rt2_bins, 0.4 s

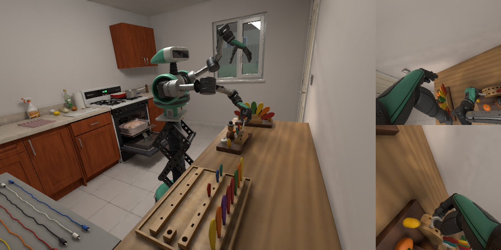R 526 -122 999, -13 -52 -85, 97 -26 1, 0, tips 12 37 124, 22 51 125, 5 53 126, -10 43 56, -22 41 51. L 491 -40 1394, 0 0 -100, -100 0 0, 96, tips 15 12 123, 21 -106 124, 4 -106 125, -13 -107 122, -28 -104 102. Base. Camera 452 -1299 1402, -25 91 -33, 97 24 -8

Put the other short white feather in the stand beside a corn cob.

0 127 125 126 128 128 128 255 129 128 128 128 128 128 128 126 127 128 128 128 128 128 128 128 128 128 128 128 128 0 128 128 128 128 128 128 128 128 128 128 128 128 128 128 128 128 128 128
